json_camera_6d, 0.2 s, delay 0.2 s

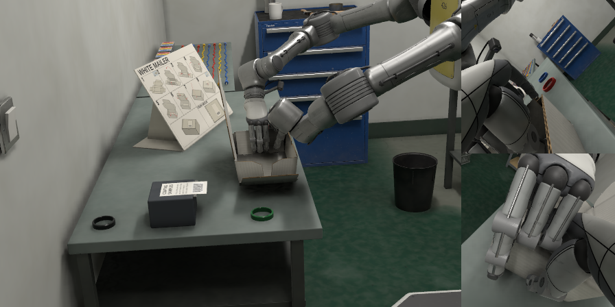R 99 -24 1950, 6 94 35, -1 35 -94, 25, tips 16 33 133, 25 74 135, 7 75 135, -11 74 132. L 148 -55 1947, -12 64 76, -10 76 -65, 43, tips 12 -8 134, 16 -93 135, 7 -42 82, -11 -44 71. Base. Camera 1580, -6 -93 -35
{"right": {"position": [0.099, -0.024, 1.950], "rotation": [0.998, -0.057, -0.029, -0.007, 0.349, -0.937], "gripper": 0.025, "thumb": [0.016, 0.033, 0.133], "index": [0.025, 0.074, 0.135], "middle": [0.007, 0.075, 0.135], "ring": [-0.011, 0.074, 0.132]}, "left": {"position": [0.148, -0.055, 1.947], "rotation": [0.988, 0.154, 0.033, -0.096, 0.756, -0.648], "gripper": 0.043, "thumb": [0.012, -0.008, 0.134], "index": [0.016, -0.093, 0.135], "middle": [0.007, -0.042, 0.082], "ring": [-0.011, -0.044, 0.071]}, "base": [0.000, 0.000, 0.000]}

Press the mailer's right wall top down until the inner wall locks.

{"right": {"position": [0.099, -0.022, 1.952], "rotation": [0.998, -0.056, -0.032, -0.010, 0.352, -0.936], "gripper": 0.009, "thumb": [0.013, 0.050, 0.127], "index": [0.024, 0.063, 0.132], "middle": [0.007, 0.069, 0.134], "ring": [-0.011, 0.070, 0.131]}, "left": {"position": [0.156, -0.106, 1.932], "rotation": [0.992, 0.126, 0.024, -0.081, 0.756, -0.650], "gripper": 0.044, "thumb": [0.011, -0.008, 0.134], "index": [0.016, -0.093, 0.135], "middle": [0.007, -0.046, 0.080], "ring": [-0.011, -0.044, 0.071]}, "base": [0.000, 0.000, 0.000]}
